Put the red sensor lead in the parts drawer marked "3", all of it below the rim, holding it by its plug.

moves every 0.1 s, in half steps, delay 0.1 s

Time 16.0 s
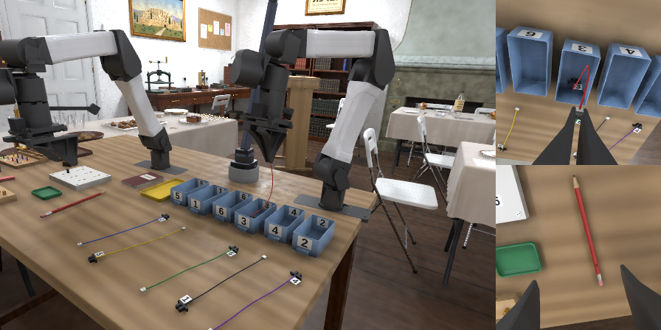C518 R391560426502600503590500457075 L517551417488598483582500443007

L502506504
hold
hold
L502500500500500500500
hold
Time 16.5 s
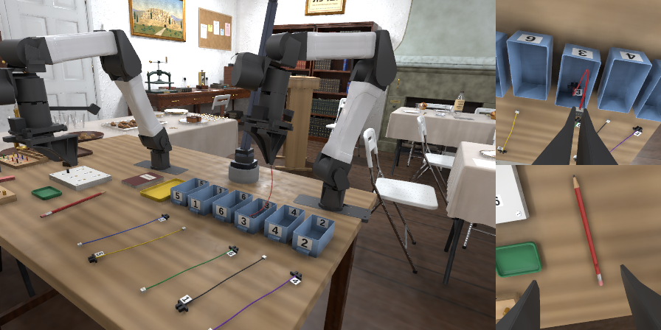C518 R391560426502600503590500457075 L517552418488598483583500444007

hold
hold
hold
hold
hold
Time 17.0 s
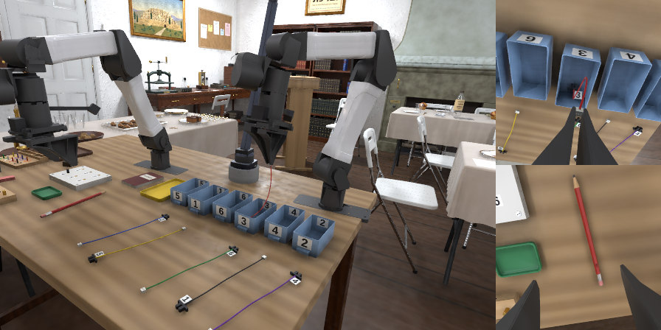C518 R391560426502600503590500457075 L517552418488598483583500444007

hold
hold
hold
hold
hold
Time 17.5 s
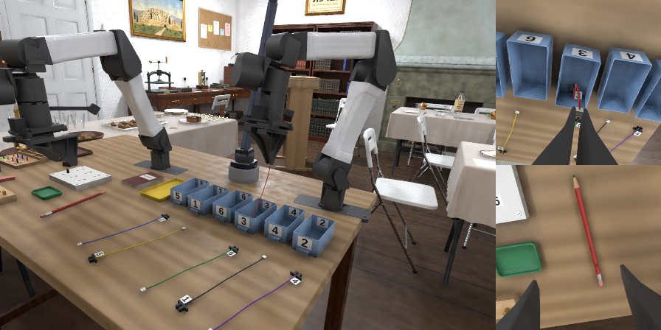C518 R391560426502600503590500457075 L517552418488598483583500444007

hold
hold
hold
hold
hold
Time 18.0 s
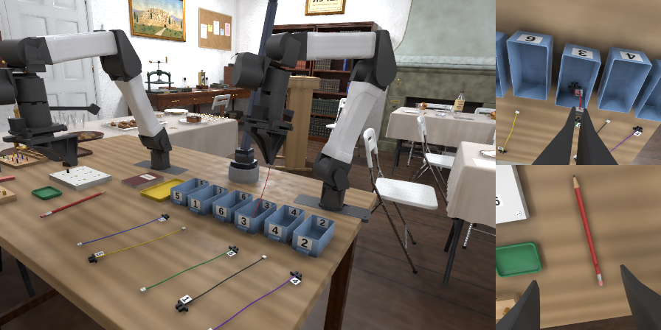C518 R391560426502600503590500457075 L517552418488598483583500444007

hold
hold
hold
hold
L500508498
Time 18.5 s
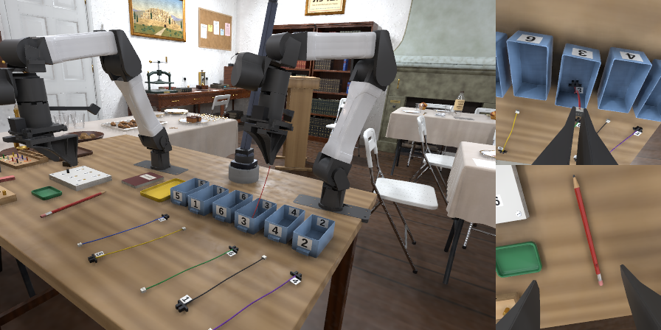C518 R391560426502600503590500457075 L517552418488598483583500444007

L496518494
L492534488
L488546480
L480552470502500502500
L472550462504500504500
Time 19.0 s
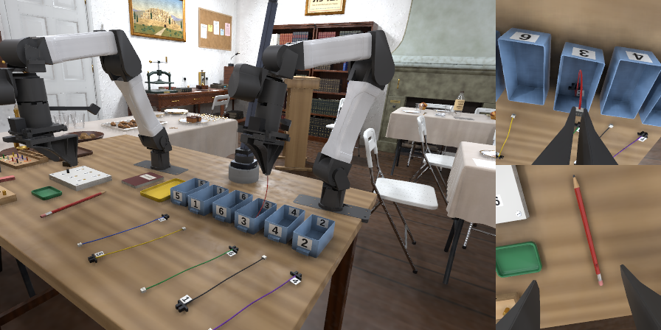C518 R391560426502600503590500457075 L515559415488598483583500444007

L466546456506500506500
L466546454506500508500
L468546462508500512500
L474546474508500512500
L484542496508500512500
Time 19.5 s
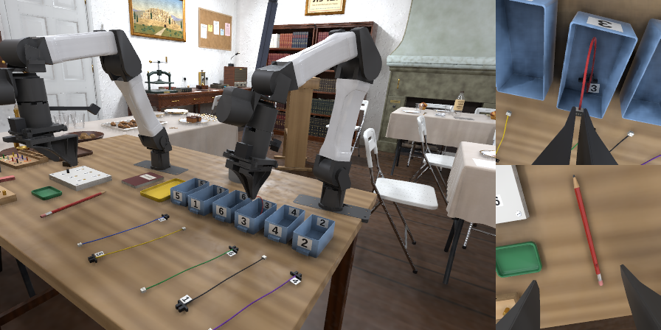C518 R391560426502600503590500457075 L506570405480597488582510444007

L494538512508500510500
L504536518506502506500
L510532518
L512530514500500502500
L512526512
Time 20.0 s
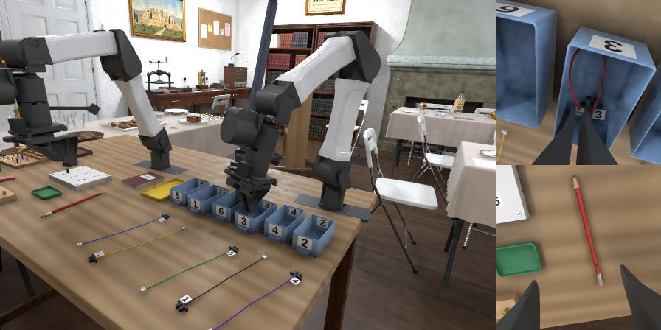C518 R391560426502600503590500457075 L506579408475597492581516444007

L508522510
L506514508
L502508504
hold
hold
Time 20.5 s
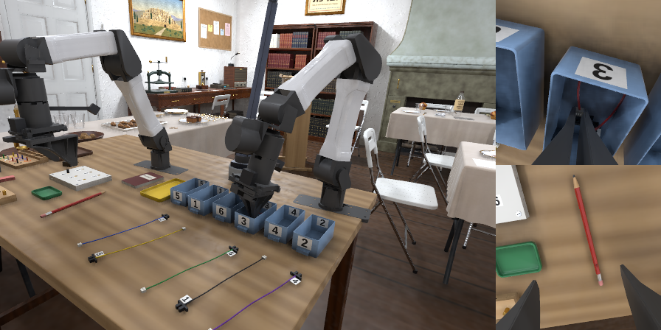C518 R391560426502600503590500457075 L508583409475596492581517444007

hold
L500500502500500500506
hold
hold
hold
L502494502
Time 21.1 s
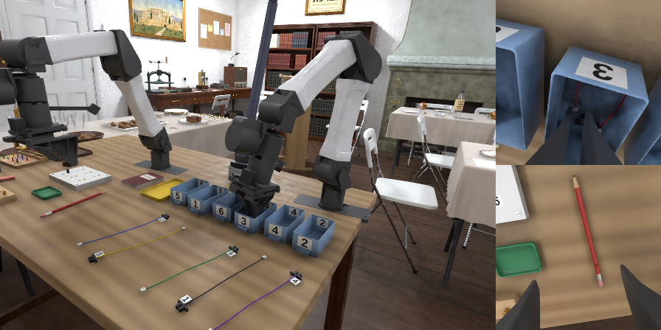C518 R391560426502600503590500457075 L508583409475596492581517444013

L506484504
L510466506
L512446506
L518430498500500498513
L530424484502500492500
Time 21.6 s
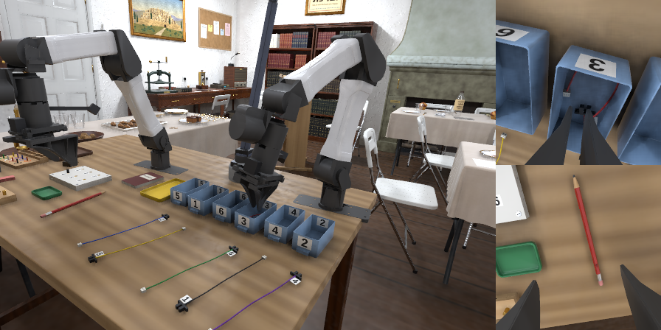C518 R391560426502600503590500457075 L510577410475597492581517444013

L542426470502500482531
L552432456502502474500
L548446456502502474513
L536460464504502478500
L522476480502500486500
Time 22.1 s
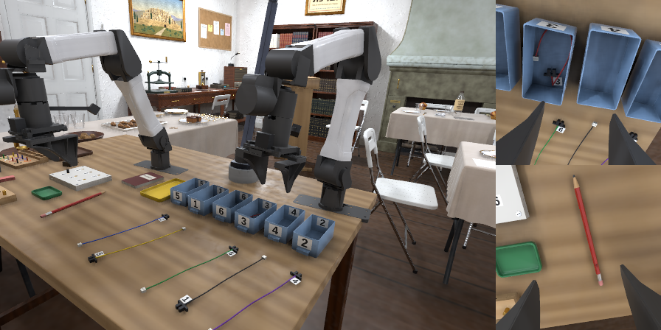C518 R391560426502600503590500457075 L521560401492599493583503444060

hold
hold
hold
hold
hold
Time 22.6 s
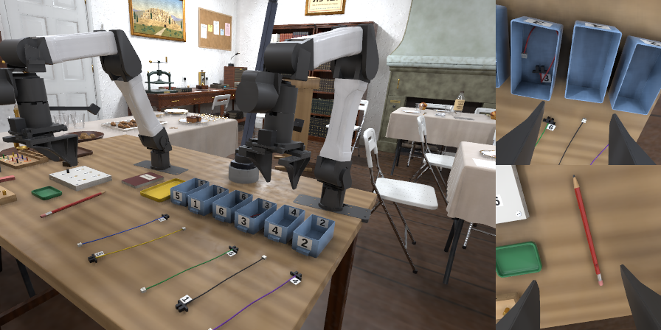C518 R391560426502600503590500457075 L522558400496600494583500444060

hold
hold
hold
hold
hold
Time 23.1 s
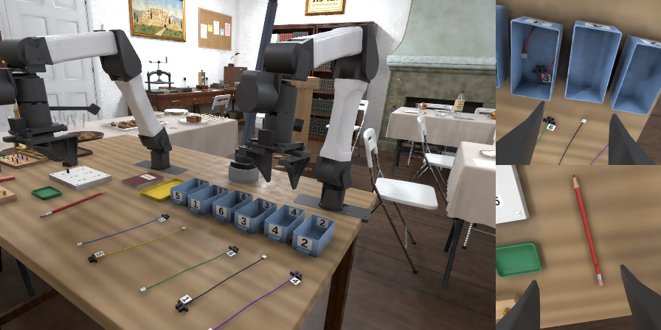C518 R391560426502600503590500457075 L522558400496600494583500444060

done
